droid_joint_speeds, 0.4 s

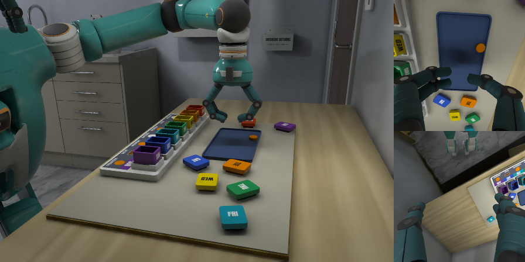R joints 153 54 -77 99 131 -101 -6, 370 -36 307, 0 0 -100, 0 100 0, 126, tips 0 -75 146, 12 74 147, -12 74 147. L joints 97 100 -68 100 -77 87 51, 475 434 72, 0 -1 -100, 90 44 0, 26, tips 0 22 130, 12 -21 131, -12 -21 131. Torso joints 385. Base. Camera 923 -162 310, -65 69 -33, 73 68 -3

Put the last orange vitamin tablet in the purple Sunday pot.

[-0.01, 0.00, 0.00, 0.01, 0.00, 0.01, 0.00, 0.00, 0.000, 0.000, 0.000, 0.000, 0.000, 0.000, 0.000, 0.000, 0.000, -0.05, -0.10, -0.23, -0.50, -0.02, -0.18, -0.46, 0.79, 0.000, 0.000, 0.000, 0.000, 0.000, 0.000, 0.000, 0.000, 0.000, 0.002, 0.000, 0.000, 0.000]
